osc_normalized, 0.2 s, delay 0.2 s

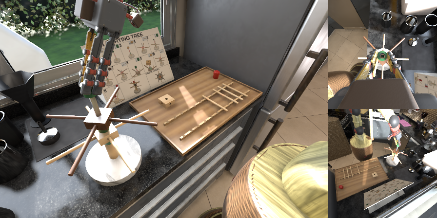R 485 356 328, -7 49 -87, 99 13 0, 30. Camera 115 404 536, 61 -43 -67, -58 -81 -1

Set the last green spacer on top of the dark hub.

[0.002, 0.001, -0.003, 0.000, 0.000, 0.000, 0.70]
